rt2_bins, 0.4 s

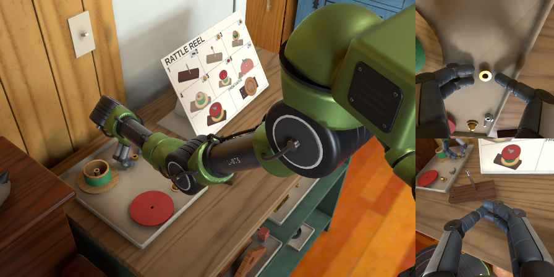R 509 -54 104, 52 64 -57, 70 -70 -13, 0, tips 0 -3 145, 12 5 147, -12 5 146. L 691 343 10, 0 0 -100, 49 -87 0, 31, tips 0 24 129, 12 -24 131, -12 -24 131. Base. Camera -257 569 941, 67 -33 -67, -44 -90 0

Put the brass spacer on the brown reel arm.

0 128 128 128 128 128 128 255 128 128 128 128 128 128 128 128 128 128 128 127 128 128 128 193 128 128 128 128 130 128 128 130 128 128 128 128
